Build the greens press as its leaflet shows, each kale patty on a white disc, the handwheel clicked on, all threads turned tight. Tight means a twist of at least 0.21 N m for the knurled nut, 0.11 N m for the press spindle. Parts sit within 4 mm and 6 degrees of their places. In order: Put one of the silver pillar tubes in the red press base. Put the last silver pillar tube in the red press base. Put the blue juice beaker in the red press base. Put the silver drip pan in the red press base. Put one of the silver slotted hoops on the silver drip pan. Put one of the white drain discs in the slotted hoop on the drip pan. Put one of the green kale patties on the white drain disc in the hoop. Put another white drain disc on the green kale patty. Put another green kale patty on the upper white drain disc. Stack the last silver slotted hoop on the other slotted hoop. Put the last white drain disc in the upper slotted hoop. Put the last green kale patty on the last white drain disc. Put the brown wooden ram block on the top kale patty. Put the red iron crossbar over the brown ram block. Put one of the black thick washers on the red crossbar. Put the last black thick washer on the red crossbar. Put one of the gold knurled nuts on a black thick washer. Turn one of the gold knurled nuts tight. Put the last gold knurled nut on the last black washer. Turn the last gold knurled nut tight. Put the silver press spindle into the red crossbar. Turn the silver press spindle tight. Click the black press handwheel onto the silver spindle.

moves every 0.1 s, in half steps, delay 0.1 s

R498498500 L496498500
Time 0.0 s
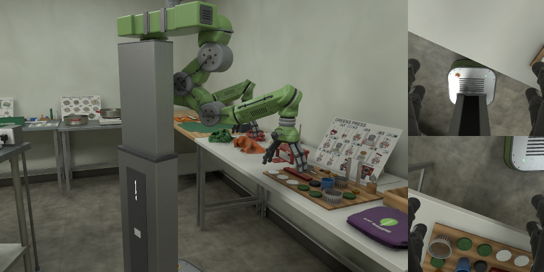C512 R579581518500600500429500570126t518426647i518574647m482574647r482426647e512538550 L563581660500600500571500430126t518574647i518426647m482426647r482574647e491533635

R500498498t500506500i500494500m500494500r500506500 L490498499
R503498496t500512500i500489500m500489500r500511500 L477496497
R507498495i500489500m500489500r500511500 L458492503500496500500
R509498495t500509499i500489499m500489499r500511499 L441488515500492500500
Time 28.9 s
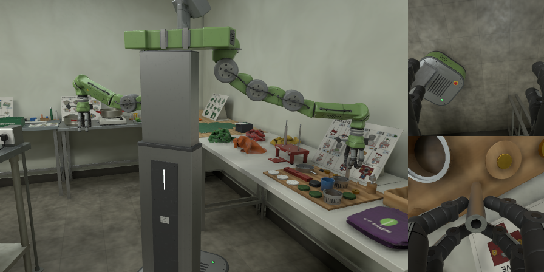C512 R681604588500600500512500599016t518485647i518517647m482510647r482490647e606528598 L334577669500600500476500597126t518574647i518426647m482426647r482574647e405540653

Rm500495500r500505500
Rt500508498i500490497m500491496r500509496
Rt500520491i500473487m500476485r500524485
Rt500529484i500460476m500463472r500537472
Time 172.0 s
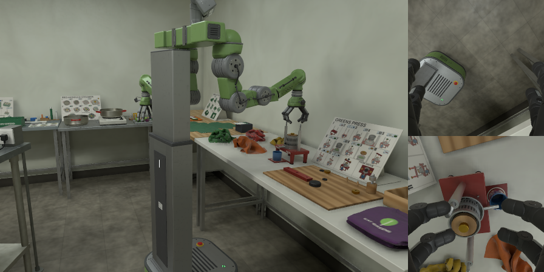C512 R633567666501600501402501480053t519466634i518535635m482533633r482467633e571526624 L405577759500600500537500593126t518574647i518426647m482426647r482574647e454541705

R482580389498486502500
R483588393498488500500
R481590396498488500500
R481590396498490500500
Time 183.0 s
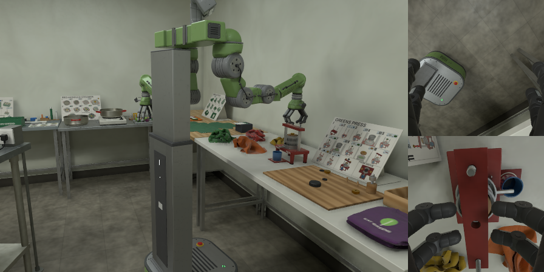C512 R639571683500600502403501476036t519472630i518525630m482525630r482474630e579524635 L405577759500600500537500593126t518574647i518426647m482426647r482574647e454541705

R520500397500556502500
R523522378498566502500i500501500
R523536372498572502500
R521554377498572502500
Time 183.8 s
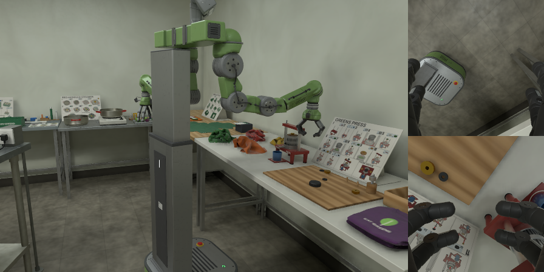C512 R648583640500600501419499558041t519471630i518529630m482529631r482472631e578539614 L405577759500600500537500593126t518574647i518426647m482426647r482574647e454541705

R519586393498562500500
R519584393498562500500
R517582395500562498500
R516578403500558498500
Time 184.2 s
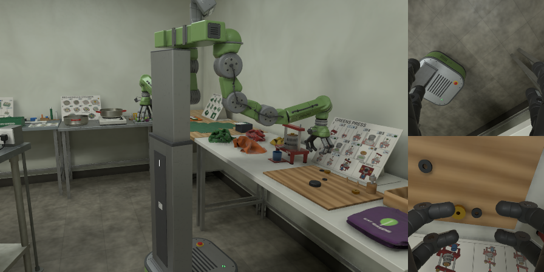C512 R652601618499600501452499588041t519471630i518529630m482529631r482472631e578548605 L405577759500600500537500593126t518574647i518426647m482426647r482574647e454541705

R516570413498552498500
R513558428498544498500
R511546442498534498500
R507532459500524498500
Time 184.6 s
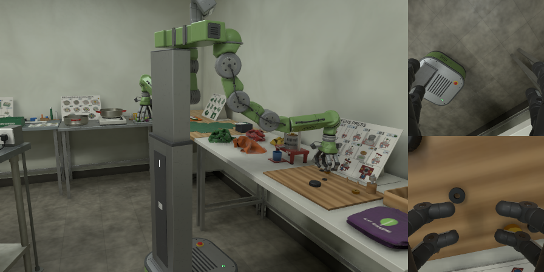C512 R656616601499600500488500599041t519471630i518529630m482529631r482472631e579552598 L406577759500600500537500593126t518574647i518426647m482426647r482574647e454541705

R503518473500516498500
R500508486
hold
hold
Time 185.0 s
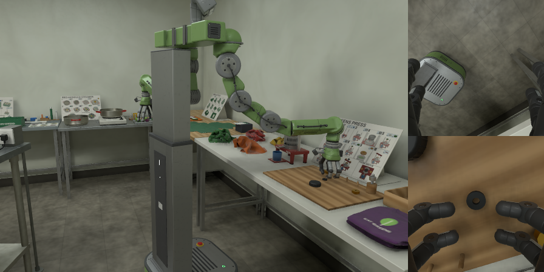C512 R657621594500600500501500600041t519471630i518529630m482529631r482472631e580553595 L406577759500600500537500593126t518574647i518426647m482426647r482574647e454541705

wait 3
R498498500
hold
R498498500
hold
hold
R498514500t500506500i500495500m500495500r500505500
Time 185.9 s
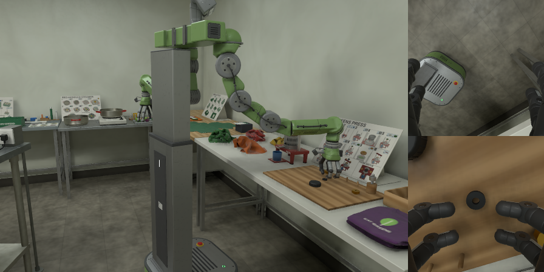C512 R657621595500600500500500600041t519471630i518529630m482529631r482472631e580553595 L406577759500600500537500593126t518574647i518426647m482426647r482574647e454541705

R498528500
R498528498m500495500r500505500
R500514498i500495500m500495500r500505500
R500504498500500500500i500495500m500495500r500505500
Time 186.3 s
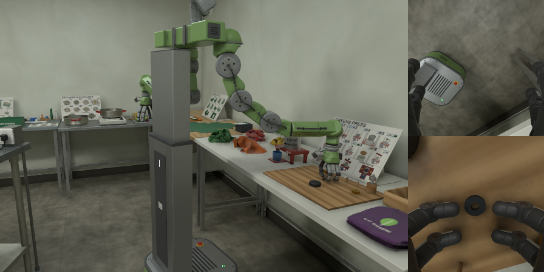C512 R657625595500600500500500600032t519477630i518524630m482525631r482476631e580553596 L406577759500600500537500593126t518574647i518426647m482426647r482574647e454541705

Rt500501500m500495500r500505500
Rt500502500i500495500m500495500r500505500
Rt500503500i500495500m500495500r500505500
Rt500504500i500495500m500495500r500505500
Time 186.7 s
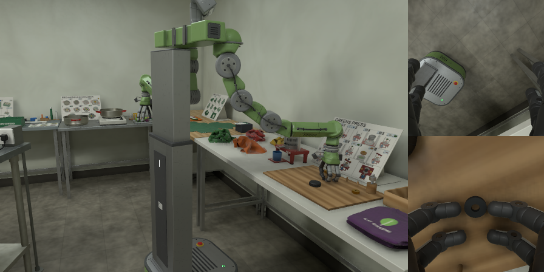C512 R657626595500600500500500600026t519478630i518519630m482519630r482481630e581553595 L405577759500600500537500593126t518574647i518426647m482426647r482574647e454541705

Rt500504500i500495500m500495500r500505500
Rt500504500i500495500m500495500r500505500
Rt500499500i500501500m500495500r500505500
Ri500501500m500495500r500505500
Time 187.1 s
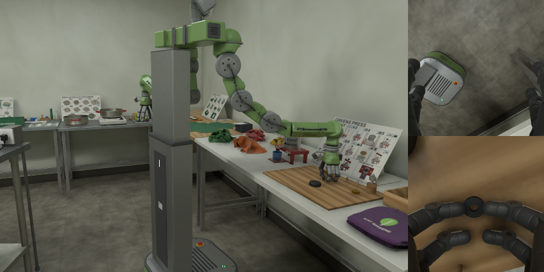C512 R657626595500600500500500600018t519481631i518515631m482514630r482487630e581553596 L406577759500600500537500593126t518574647i518426647m482426647r482574647e454541705

Rm500495500r500505500
Rm500495500r500505500
Rm500495500r500505500
Rt500503500i500499500m500499500r500501500
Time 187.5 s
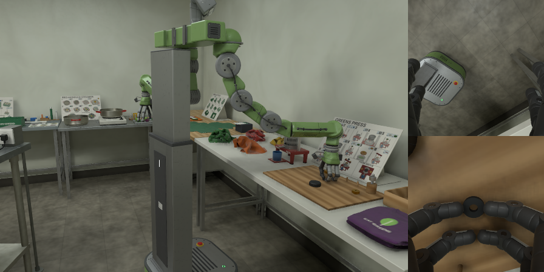C512 R657626595500600500500500600020t519480630i518516631m482508630r482492630e581553595 L405577759500600500537500593126t518574647i518426647m482426647r482574647e454541705

Rt500506499i500495498m500497498r500503498
Rt500507499i500493498m500495497r500505497
Ri500493497
hold
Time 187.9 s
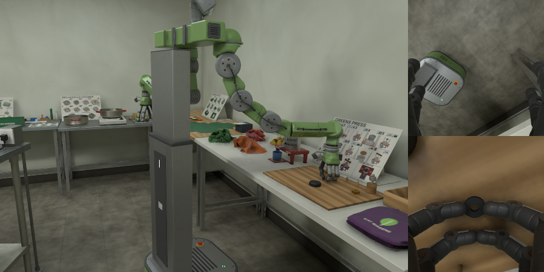C512 R657625595500600500500500600017t519483631i518516631m482506630r482494630e581553595 L405577759500600500537500593126t518574647i518426647m482426647r482574647e454541705

Rt500504498
R498500498
R498490500
R498478502
R497456512500496500500t500505498i500492497m500495497r500505497
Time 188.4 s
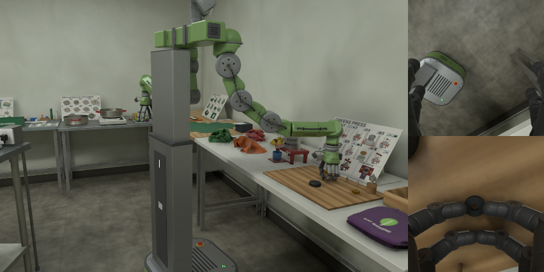C512 R657624595500600500500500600016t519483631i518515630m482506630r482494630e581553596 L406577759500600500537500593126t518574647i518426647m482426647r482574647e454541705

R493438527500492500500
R488426554500486500500
R485422578500480500500
R482420597500476502500
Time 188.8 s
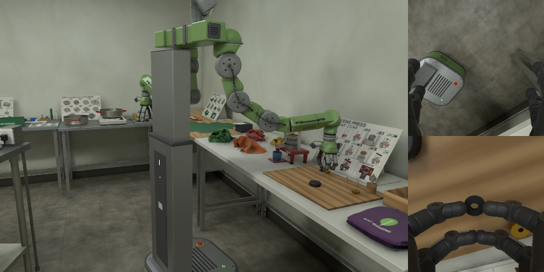C512 R656612603500600500493500600016t519483631i518515631m482506630r482494630e579552598 L405577759500600500537500593126t518574647i518426647m482426647r482574647e454541705

R480418603500474502500
R480416603500474502500
R480416603502472502500
R480416603502472502500
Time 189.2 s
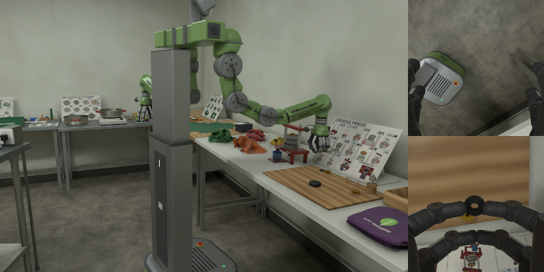C512 R652595624500600499475501597016t519483631i518515631m482506630r482494630e578548606 L406577759500600500537500593126t518574647i518426647m482426647r482574647e454541705

R480416603500474500500
R482416603500474500500
R480418603500474502500
R479424607502474502500
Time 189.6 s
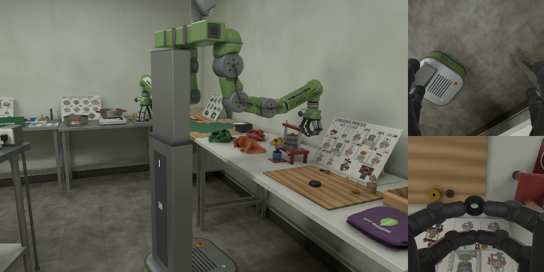C512 R647578645500600499457501590016t519483631i518515631m482506630r482494630e579539616 L405577759500600500537500593126t518574647i518426647m482426647r482574647e454541705

R479436611502472500500
R478460618500472500500
R475478624500472500500
R475492628502472502500
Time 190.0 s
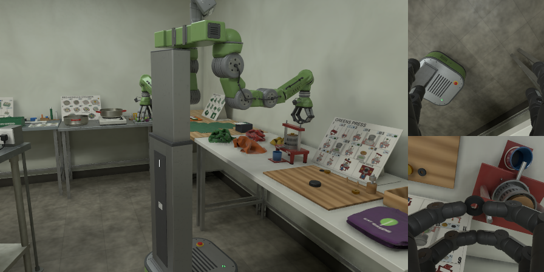C512 R643567669500600499440501580016t519483631i518515631m482506630r482494630e581528628 L405577759500600500537500593126t518574647i518426647m482426647r482574647e454541705

R477496626502472500500
R478498618502476500500
R479500605502478500500
R482500585504484500500
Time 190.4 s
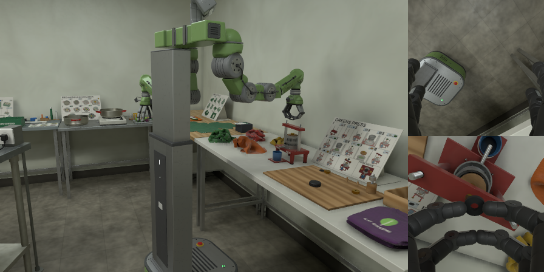C512 R638566695499600499426500568016t519483631i518515631m482506630r482494630e583522643 L405577759500600500537500593126t518574647i518426647m482426647r482574647e454541705

R488498566504488498500
R493500543504492498500
R495498527502494500500
R495500513
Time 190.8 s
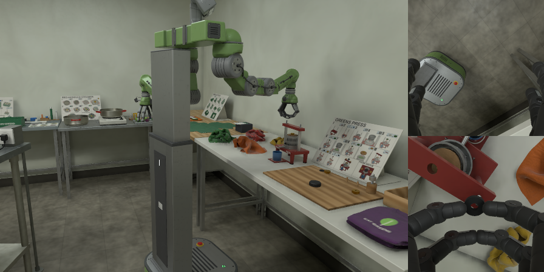C512 R635566708500600499421500561016t519483631i518515631m482506630r482494630e583516652 L405577759500600500537500593126t518574647i518426647m482426647r482574647e454541705

R498498502
hold
hold
Re496478497
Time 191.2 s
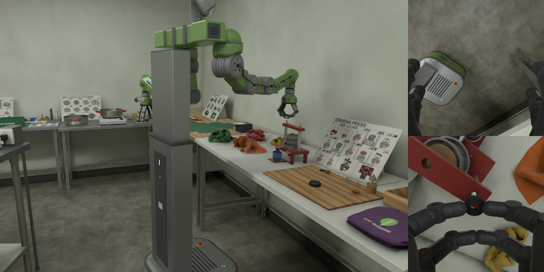C512 R635566710499600500420500560016t519483631i518515631m482506630r482494630e583514654 L405577759500600500537500593126t518574647i518426647m482426647r482574647e454541705

Re496478497
hold
hold
R500504496
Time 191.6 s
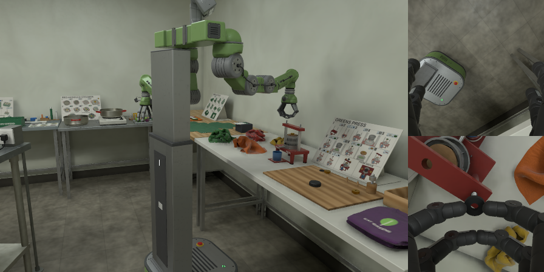C512 R635566710500600500420500560016t519483631i518515631m482506630r482494630e583512653 L405577759500600500537500593126t518574647i518426647m482426647r482574647e454541705

R500508496
R500510496
R498510496
R498510496
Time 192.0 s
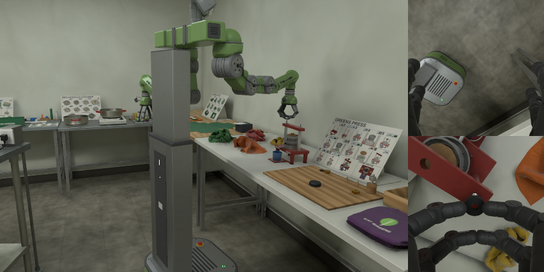C512 R635568710500600500420500560016t519483631i518515631m482506630r482494630e583513653 L405577759500600500537500593126t518574647i518426647m482426647r482574647e454541705

R498510496
R500510496
R500510496
R500510496
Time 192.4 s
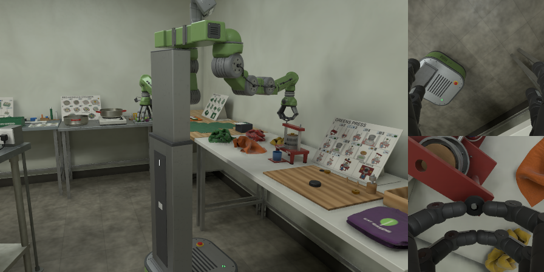C512 R635571709499600500420500561016t519483631i518515631m482506630r482494630e583515653 L405577759500600500537500593126t518574647i518426647m482426647r482574647e454541705

R500510496
R500510498
R500510498
R498510498
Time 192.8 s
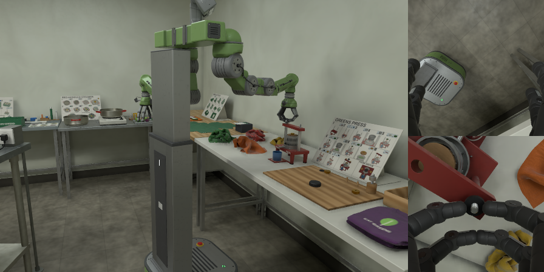C512 R635573709499600500420500561016t519483631i518515631m482506630r482494630e583516653 L405577759500600500537500593126t518574647i518426647m482426647r482574647e454541705

R498510496
hold
R500502496
hold
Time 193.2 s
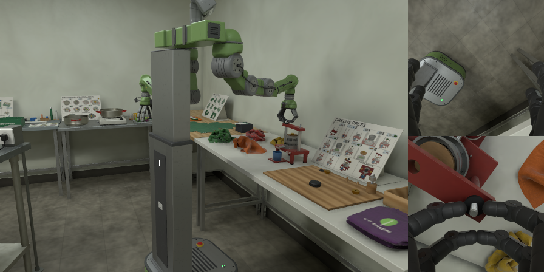C512 R635574709500600500420500560016t519483631i518515631m482506630r482494630e583517653 L405577759500600500537500593126t518574647i518426647m482426647r482574647e454541705

hold
R500500496t500504498i500495498m500496498r500504498
R500498496t500501499i500498499m500499499r500501499
R500496496t500499500i500501500m500501500r500499500
R498490496t500498500m500501500
R498474496t500497500i500503500m500502500r500498500
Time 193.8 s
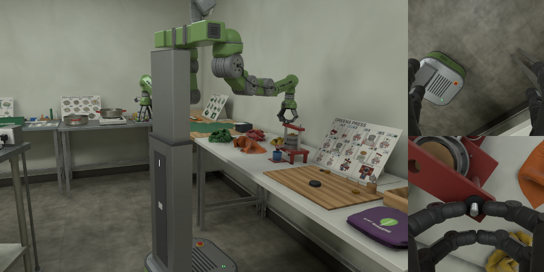C512 R635574709499600500420500560016t519483631i518515631m482507630r482494630e583516653 L405577759500600500537500593126t518574647i518426647m482426647r482574647e454541705

R499458494502498498500t500495500i500506500m500509500r500491500
R502450484502494500500t500491499i500511499m500516500r500484500
R508450469500488500500t500493500m500516501r500483501
R517468443498480500500t500497500i500505500
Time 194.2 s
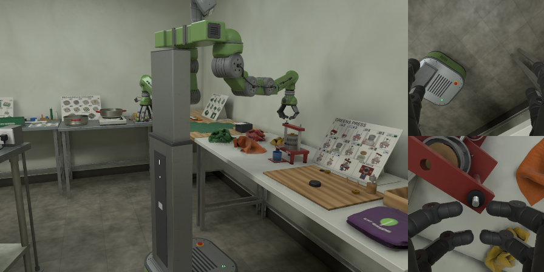C512 R635567709500600500419500559027t519478631i518520631m482514630r482486630e583515652 L405577759500600500537500593126t518574647i518426647m482426647r482574647e454541705

R524490418500470500500r500494500
R531506393500462500500m500502500
R536508381500456500500
R539510372498452500500
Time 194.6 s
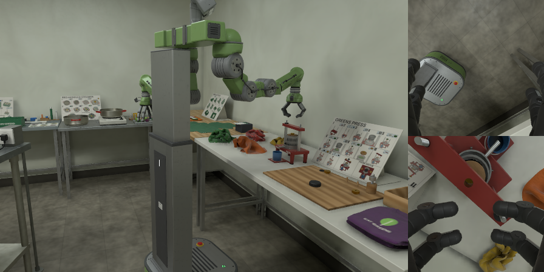C512 R640564694501600501409500542035t519474631i518526631m482525631r482475631e583518643 L405577759500600500537500593126t518574647i518426647m482426647r482574647e454541705

R537514373498452502500
R536520379498456500500
R533530389498460500500
R529556408498468500500
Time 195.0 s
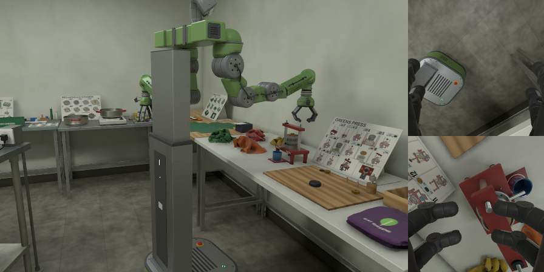C512 R648567668500600501401500510035t519474631i518525631m482525631r482475630e584521629 L405577759500600500537500593126t518574647i518426647m482426647r482574647e454541705

R523584423500474500500
R520604433500478500500
R519610437500478500500
R519614439500478498500
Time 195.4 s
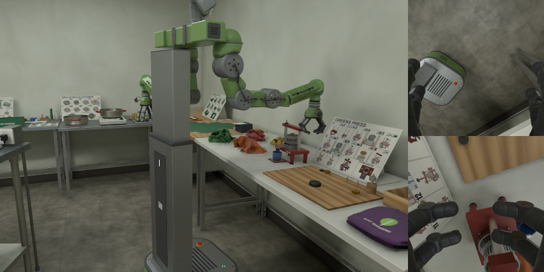C512 R654583652500600500401500490035t519474631i518525631m482525631r482475630e584530620 L405577759500600500537500593126t518574647i518426647m482426647r482574647e454541705

R517614440500480498500
R515606444500482498500
R514592450500484498500
R511576458500486498500
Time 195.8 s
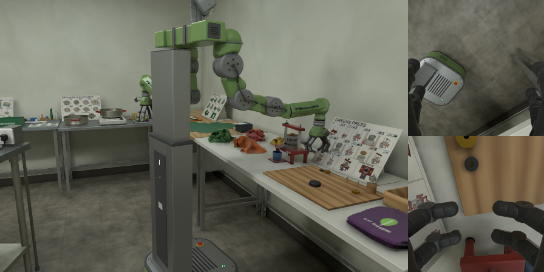C512 R658606640499600500403499475035t519474631i518525631m482525631r482475630e585539615 L405577759500600500537500593126t518574647i518426647m482426647r482574647e454541705

R508560467500488498500
R507542477500492498500
R504526483
R501512492502498498500
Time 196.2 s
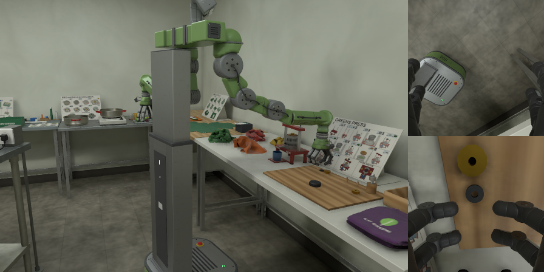C512 R660619633499600500406499467035t519474631i518525631m482525631r482475630e588541612 L405577759500600500537500593126t518574647i518426647m482426647r482574647e454541705

Re504484502
Re506482501
Re508480501
Re506486503
